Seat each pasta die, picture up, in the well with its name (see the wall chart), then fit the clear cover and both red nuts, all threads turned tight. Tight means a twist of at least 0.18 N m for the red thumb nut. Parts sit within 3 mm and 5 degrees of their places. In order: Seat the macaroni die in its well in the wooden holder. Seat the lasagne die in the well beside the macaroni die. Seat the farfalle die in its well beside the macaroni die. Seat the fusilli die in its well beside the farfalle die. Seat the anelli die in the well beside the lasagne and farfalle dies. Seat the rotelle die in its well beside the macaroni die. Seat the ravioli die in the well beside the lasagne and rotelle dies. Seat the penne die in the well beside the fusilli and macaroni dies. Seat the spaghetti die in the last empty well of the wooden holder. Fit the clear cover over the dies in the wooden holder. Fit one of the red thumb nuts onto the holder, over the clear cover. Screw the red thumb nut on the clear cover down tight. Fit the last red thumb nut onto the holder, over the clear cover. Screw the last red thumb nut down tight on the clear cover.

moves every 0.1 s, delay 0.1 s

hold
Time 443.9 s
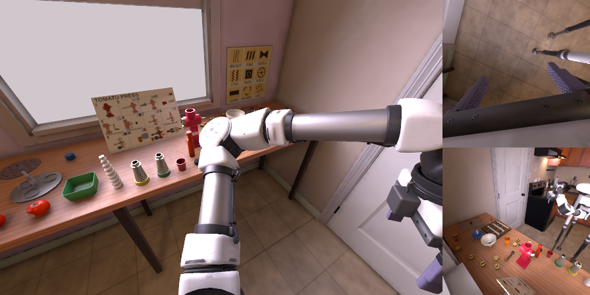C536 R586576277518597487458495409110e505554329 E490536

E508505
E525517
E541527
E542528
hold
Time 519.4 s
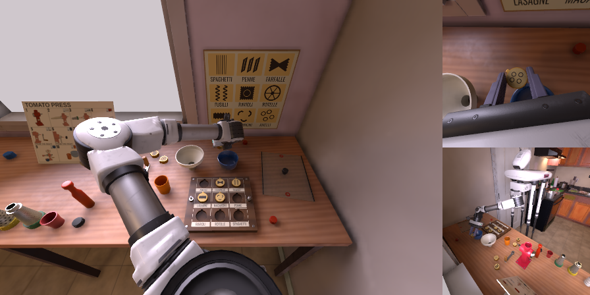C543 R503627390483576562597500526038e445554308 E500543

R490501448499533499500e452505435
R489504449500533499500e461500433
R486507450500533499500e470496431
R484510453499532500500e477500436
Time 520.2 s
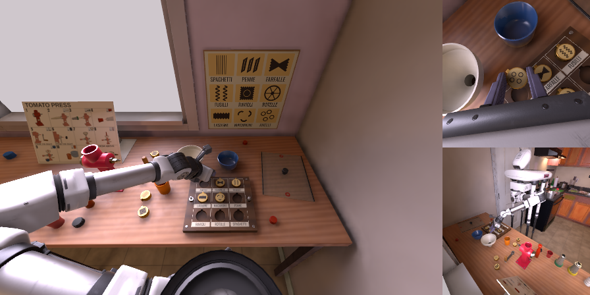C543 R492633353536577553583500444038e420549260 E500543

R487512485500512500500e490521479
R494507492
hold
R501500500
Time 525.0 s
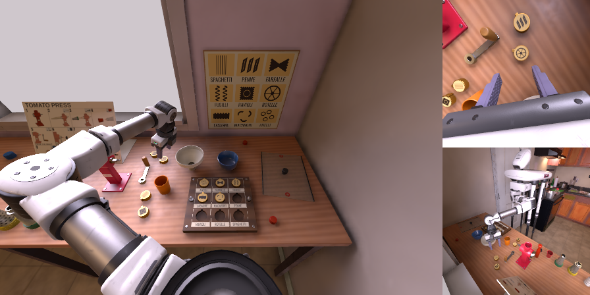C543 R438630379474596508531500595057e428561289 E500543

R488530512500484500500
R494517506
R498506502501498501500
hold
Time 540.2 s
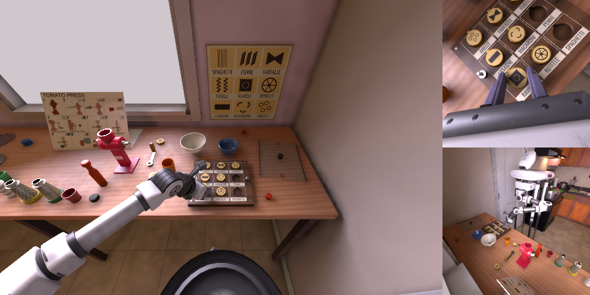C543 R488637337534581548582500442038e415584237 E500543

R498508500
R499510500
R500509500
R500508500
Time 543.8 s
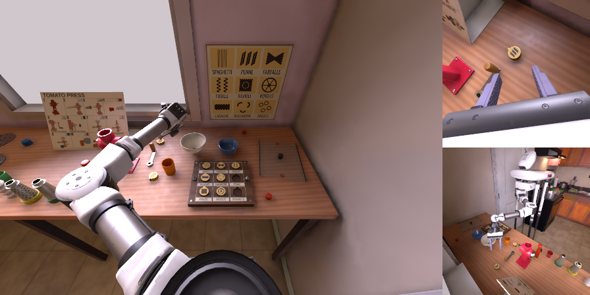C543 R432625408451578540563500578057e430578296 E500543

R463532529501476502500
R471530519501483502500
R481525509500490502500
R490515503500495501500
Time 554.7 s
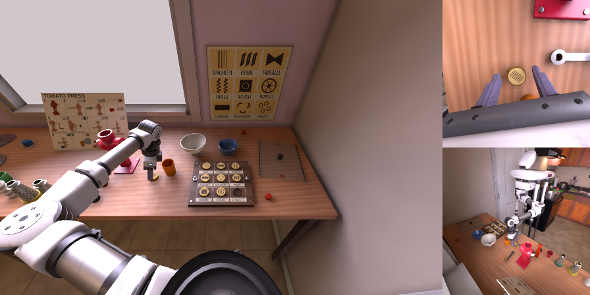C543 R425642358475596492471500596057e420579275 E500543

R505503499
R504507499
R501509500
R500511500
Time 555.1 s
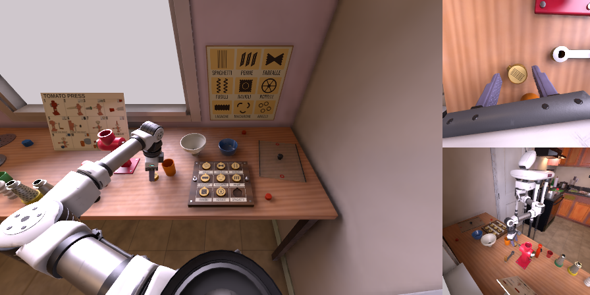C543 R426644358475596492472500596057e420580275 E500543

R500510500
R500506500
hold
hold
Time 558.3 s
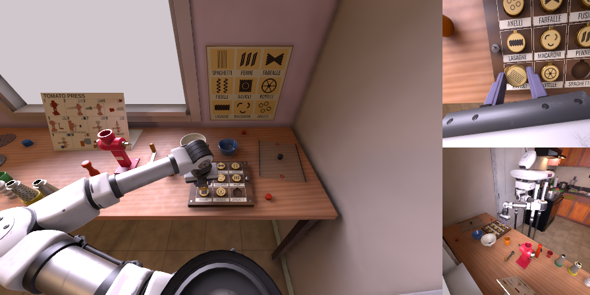C543 R489634339498597526600500509038e418574269 E500543

R546502497500532500500
R545503497500532500500
R545505497500532500500
R544506497500531499500
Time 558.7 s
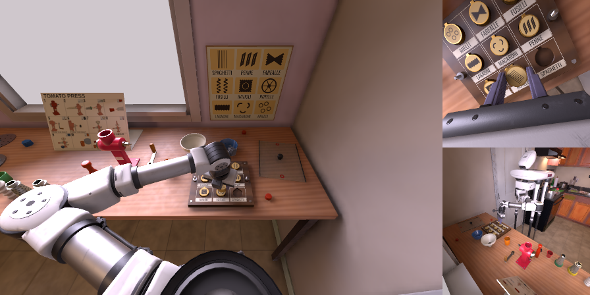C543 R508635337509597524593501463038e422575280 E500543

R537507497500525499500
R526507498500518499500
R514505499500510500500
hold
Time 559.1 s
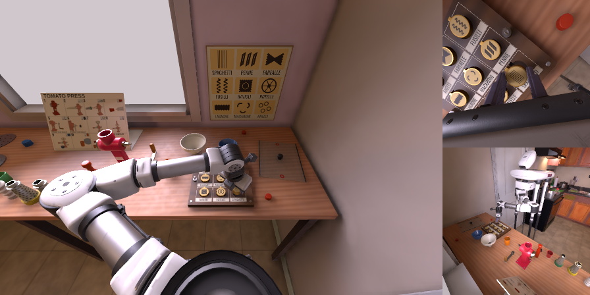C543 R522638336517597520576500435038e427577291 E500543

hold
hold
R499503500
R499508500500499500500
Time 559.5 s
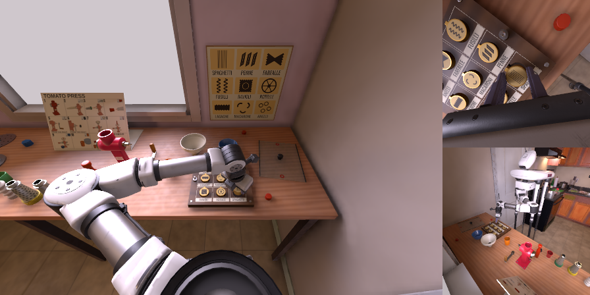C543 R522639337517597520575500434038e428577293 E500543

R499510500
R500509500
R500508500
R500508500
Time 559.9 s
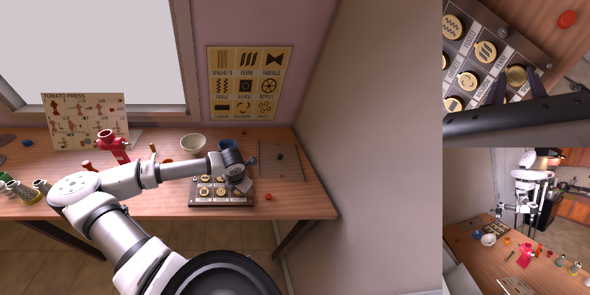C543 R522642337517596520575500434038e428579293 E500543

R500509499
hold
hold
hold
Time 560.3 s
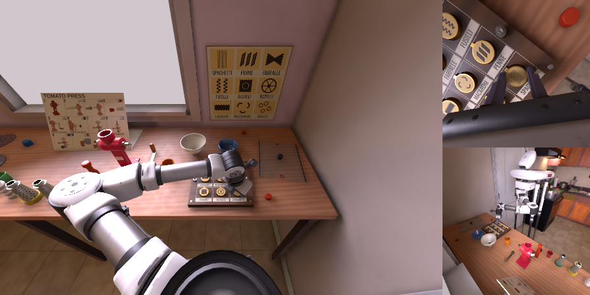C543 R522644336517597520575500434038e428580292 E500543

R499501500500500500510
hold
hold
hold
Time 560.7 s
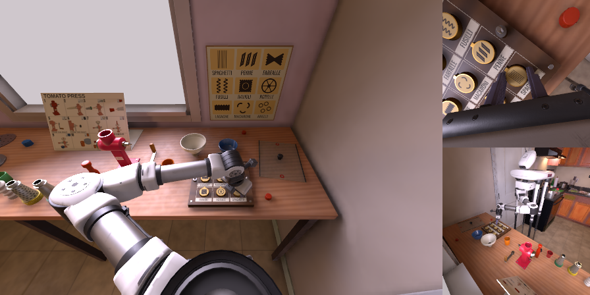C543 R522644337517597520575500434042e428580293 E500543

R500500500
hold
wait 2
R500490500
R501481500
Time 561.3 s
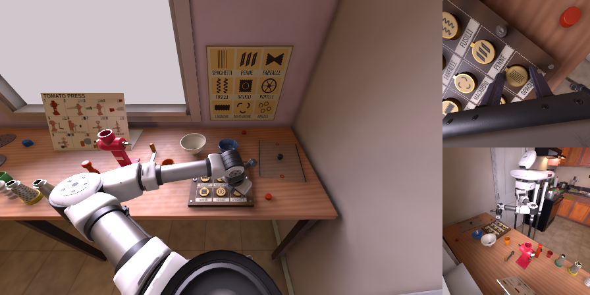C543 R522644337517597520575500434048e428580293 E500543

R505478504
R511480509500502499497
R522484520502506498500e514500520
R533488529504511497500
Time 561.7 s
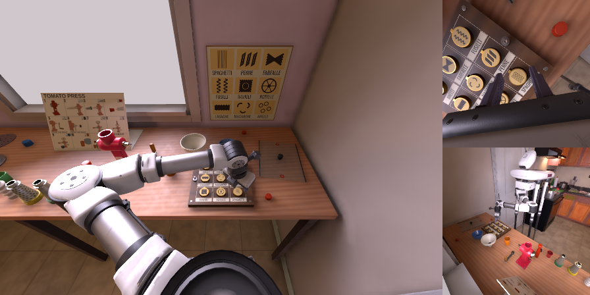C543 R525635339518596520574500433048e430576295 E500543

R539493533504514495500
R540496534505516494500
R541498534505516493500
R541499534505517493500
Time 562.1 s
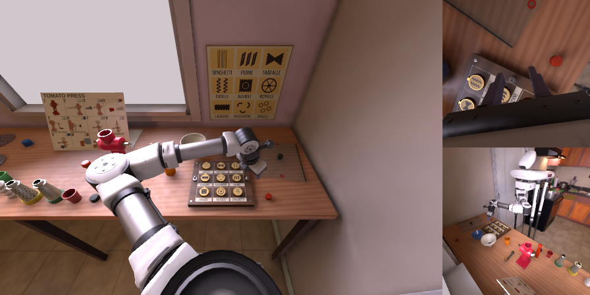C543 R541632353529593521559500419045e439579306 E500543

R541500533504517493500
R540500533504516493500
R540500533504516493500
R540501533503517492500
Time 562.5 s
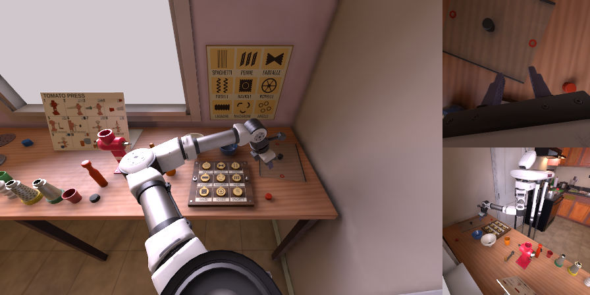C543 R558632367542589517538500407045e451584316 E500543

R540502533502517492500
R539504533502516492500
R537509532502514493500
R533513528501511495500
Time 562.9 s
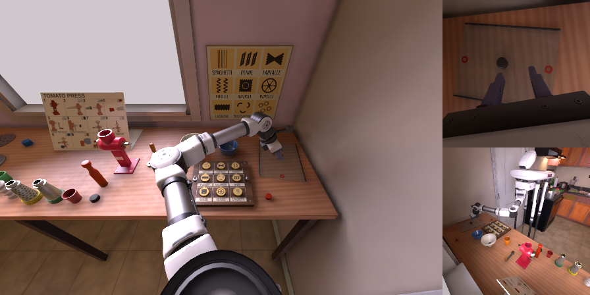C543 R575633380555583508515499401045e466590325 E500543

R523515519501506497500
R512514510
R503508504501500499500
R500503501
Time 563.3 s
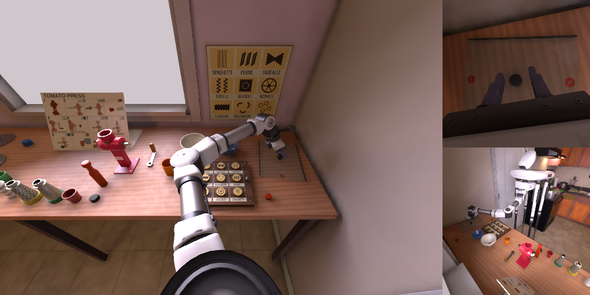C543 R583638387558581504507500400045e478595329 E500543

hold
hold
R498502503
R497504505
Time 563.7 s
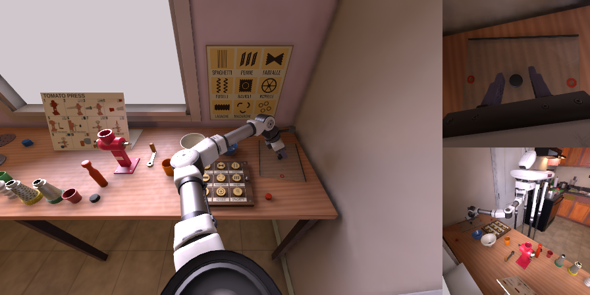C543 R583639387559581504507500400045e478596329 E500543

R497507504
R499509501
R500512500
R500514500
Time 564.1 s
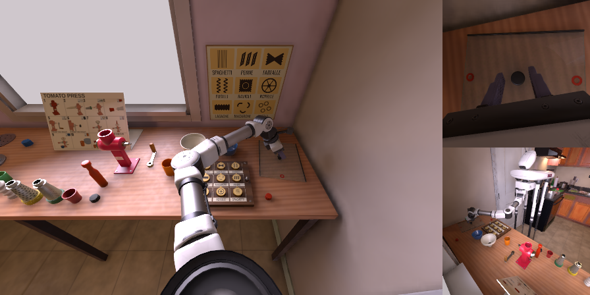C543 R582642389559581504507500400045e478597329 E500543

R500510500
R500504500
hold
R500500500500500500467
hold
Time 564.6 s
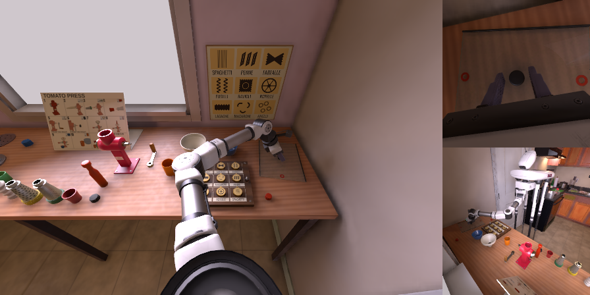C543 R582645389559581504507500400045e479599328 E500543

hold
hold
hold
hold
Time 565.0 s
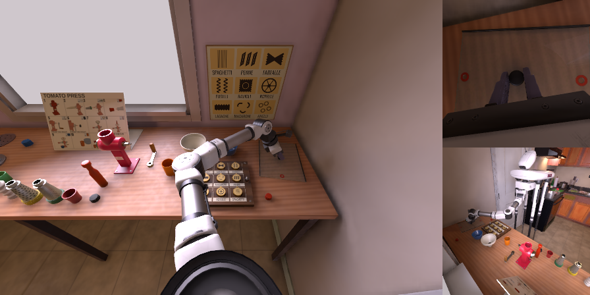C543 R582645389559581504507500400026e479599328 E500543

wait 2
R500485500
R499472500500499500500
R493468496500495500500
R484473491500489500500
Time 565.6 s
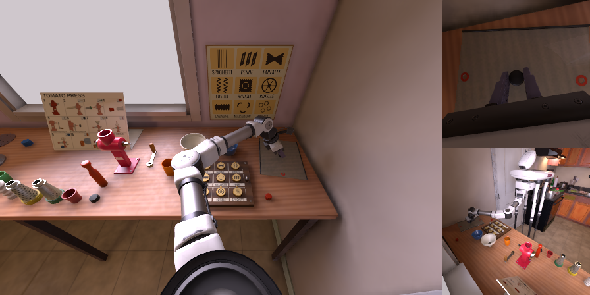C543 R582640389559581504507500400026e478596328 E500543

R472476485500480500500
R463479479500473500500e450486479
R458483475500470500500
R457487475500469499500
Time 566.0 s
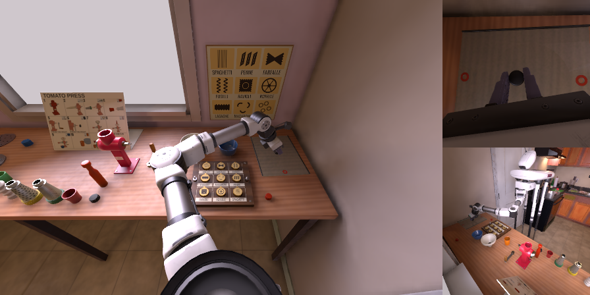C543 R572630383555581520534500406026e463589323 E500543

R456491476500468500500
R456494476500468500500
R456496476500469500500
R455499476499469500500
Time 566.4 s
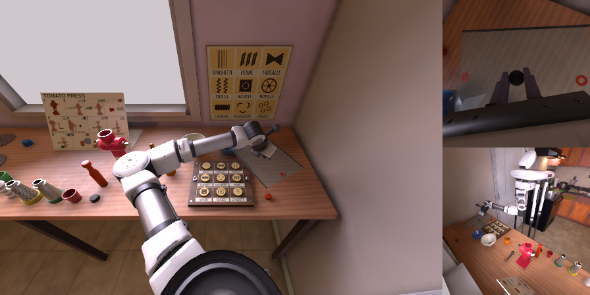C543 R553626372541581543572501430026e446584313 E500543

R453501477499468500500
R452502477500468500500
R451503477500468500500
R450505477500469501500
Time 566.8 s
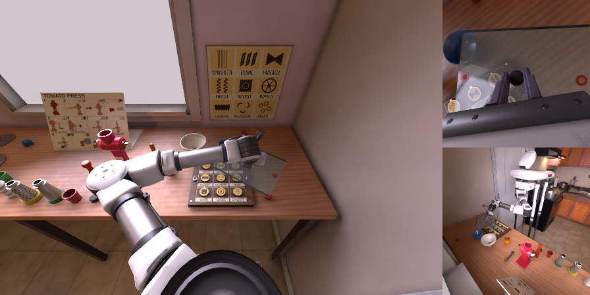C543 R534626362519581556595500469026e437583304 E500543

R445508480500469501500
R444510483499471500500
R454510490499479500500
R470509498499489501500
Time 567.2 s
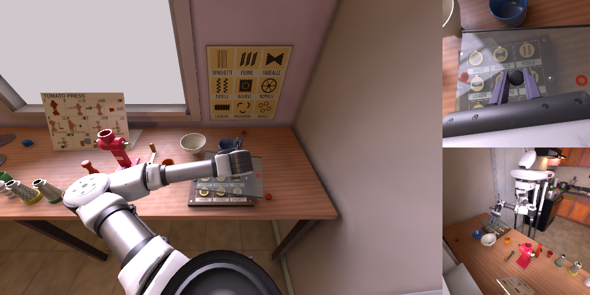C543 R512629354493581559599499512026e429585294 E500543

R485506501
R495502501500499500500
hold
R500499500
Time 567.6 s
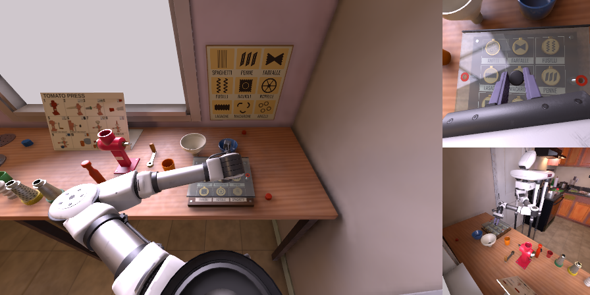C543 R504632353487581557598500522026e426586289 E500543

hold
R500501500
R500504500500499500500
R500506500
R500507499
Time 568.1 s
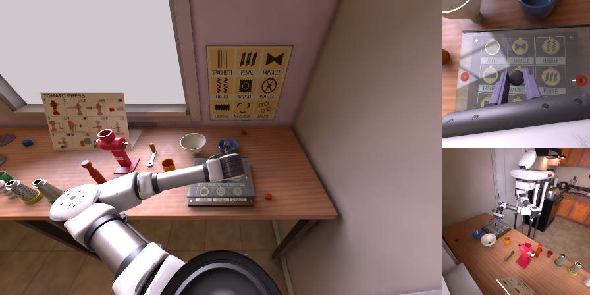C543 R504633353487581557597500523026e427587289 E500543

R500507499
R499508500
R500507500
R500507499
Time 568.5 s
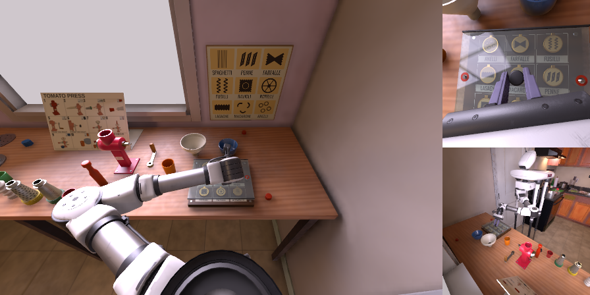C543 R504636353487581557597500523026e427589289 E500543

hold
hold
R500500500500500501500
hold
R500501500500500501514
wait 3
